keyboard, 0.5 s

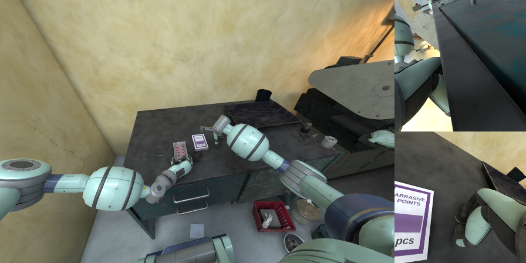R 115 527 544, 0 100 0, 26 0 97, 9, tips 17 29 106, 18 64 107, 6 43 74, -10 40 66. L -75 514 412, -19 27 94, -98 0 -20, 39, tips 15 -10 124, 15 -82 125, 6 -45 63, -10 -43 56. Camera 1202, 0 64 77, 100 0 0

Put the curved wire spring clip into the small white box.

R> x8 thumb 0 6 0 index 1 -8 0 L> x15
